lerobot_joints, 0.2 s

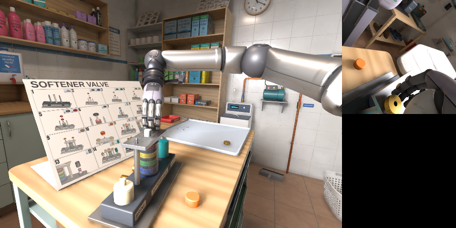R joints 116 44 63 74 -34 -91 -95, 490 -160 153, 0 0 -100, -50 86 0, 29, tips 13 18 104, 18 59 105, 4 61 105, -11 60 102. Torso joints 726. Base. Camera 232 201 271, 50 -85 -19, -86 -51 3
{"j1.pos": 115.7, "j2.pos": 44.3, "j3.pos": 63.5, "j4.pos": 74.1, "j5.pos": -33.6, "j6.pos": -91.1, "j7.pos": -95.5, "grip.pos": 36, "thumb_x.pos": 12.8, "thumb_y.pos": 18.4, "thumb_z.pos": 104.1, "index_x.pos": 17.9, "index_y.pos": 58.9, "index_z.pos": 105.3, "middle_x.pos": 3.8, "middle_y.pos": 60.6, "middle_z.pos": 104.9, "ring_x.pos": -10.5, "ring_y.pos": 60.2, "ring_z.pos": 102.2, "t1.pos": 726.4, "forward.pos": 0.0, "left.pos": 0.0, "turn_left.pos": 0.0}

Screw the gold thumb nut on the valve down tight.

{"j1.pos": 113.4, "j2.pos": 38.5, "j3.pos": 64.5, "j4.pos": 67.5, "j5.pos": -34.6, "j6.pos": -101.3, "j7.pos": -109.4, "grip.pos": 28, "thumb_x.pos": 12.8, "thumb_y.pos": 21.4, "thumb_z.pos": 104.1, "index_x.pos": 17.9, "index_y.pos": 53.9, "index_z.pos": 105.3, "middle_x.pos": 3.8, "middle_y.pos": 56.6, "middle_z.pos": 104.9, "ring_x.pos": -10.5, "ring_y.pos": 55.2, "ring_z.pos": 102.2, "t1.pos": 726.4, "forward.pos": 0.0, "left.pos": 0.0, "turn_left.pos": 0.0}
